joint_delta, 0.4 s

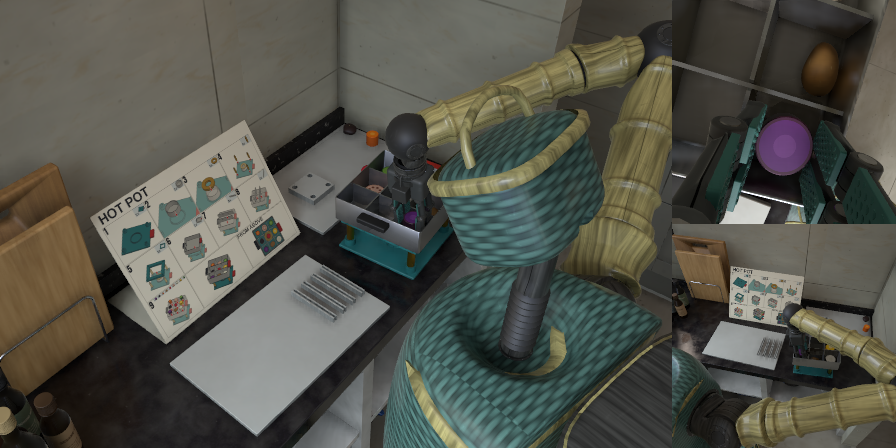R joints 145 58 42 136 -78 -82 139, 512 -293 166, 6 -20 -98, -96 -29 0, 38. Torso joints 509. Base. Camera -230 523 1121, 58 -47 -67, -64 -77 -1

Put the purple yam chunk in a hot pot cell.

R500500500500500500500515 B500500500
